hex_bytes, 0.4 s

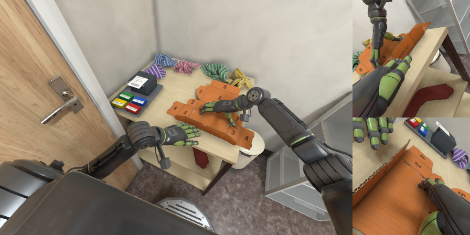R 205 540 415, -1 100 1, -88 -1 47, 96, tips 17 -37 105, 21 130 107, 3 133 106, -13 131 104, -31 125 83. L 13 519 260, 8 99 6, -85 11 -52, 29, tips 56 -104 74, 27 -143 97, 4 -154 102, -18 -145 97, -40 -123 85. Base. Camera 1336, 0 78 63, 100 0 0

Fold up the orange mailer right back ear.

8017FE81B8008008000007EB8148058008008008047DB8118008008008008008007C67E67F88087FF81DB2E800800800800800800800800800800800800800800800800800800
